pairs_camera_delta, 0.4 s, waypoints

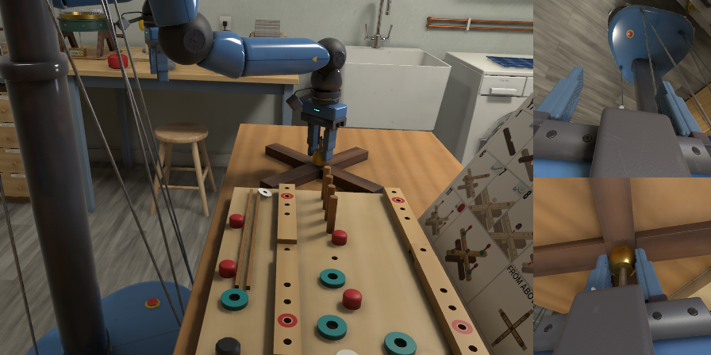R 126 -59 1052, -3 91 41, 70 32 -64, 33. L -293 -285 1218, -3 91 42, 39 40 -83, 94. Base. Camera 438, 3 -91 -42

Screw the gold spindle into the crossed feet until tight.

R: position x=+0 y=+1 z=+0 rotation rx=-1.3 ry=+49.5 rz=+22.8 grip=-10 | L: position x=+0 y=+0 z=+0 | base forward=+0 left=+0 turn_left=+0.0
